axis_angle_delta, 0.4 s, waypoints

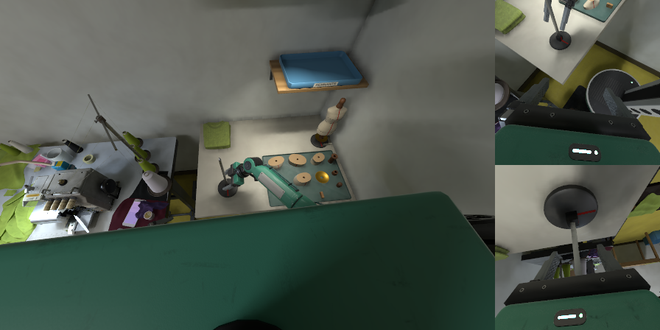R 497 56 103, 3 70 -72, -100 4 0, 77. L 248 254 206, 39 -54 -74, -89 -42 -16, 110. Base. Camera 118 -23 916, 49 -5 -87, -12 -99 -1

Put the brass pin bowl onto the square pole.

right position: -0.6 -14.9 2.2; rotation: -0.05 0.01 -1.00 10.1; gripper: 9.8
left position: 0.0 0.0 0.0
base: 0.0 0.0 0.0
